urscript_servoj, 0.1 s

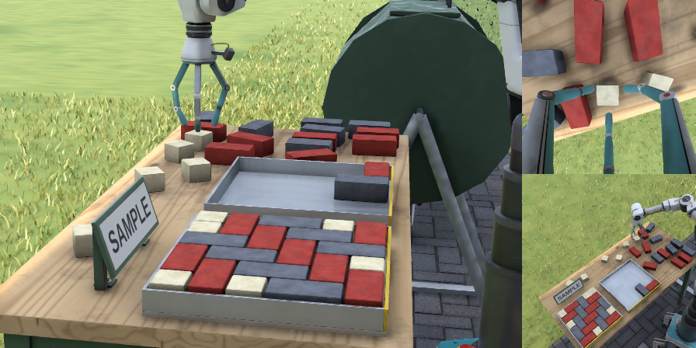R joints 100 49 -113 81 98 -73 10, 656 -395 63, 0 0 -100, 94 33 0, 65, tips 0 -39 200, 34 19 199, -34 20 199. Torso joints 342. Base. Camera 905 1600 518, -19 -94 -28, -98 19 2
servoj([1.7497, 0.8609, -1.9806, 1.4179, 1.7029, -1.2800, 0.1813])
rq_move(160)
set_thumb([0.000, -0.039, 0.200])
set_index([0.034, 0.019, 0.199])
set_middle([-0.034, 0.020, 0.199])
set_torso([0.342])
set_base([0.000, 0.000, 0.0000])

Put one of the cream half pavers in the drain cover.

servoj([1.7200, 0.8625, -1.9822, 1.4097, 1.6902, -1.2538, 0.1776])
rq_move(159)
set_index([0.034, 0.020, 0.200])
set_base([0.000, 0.000, -0.0001])
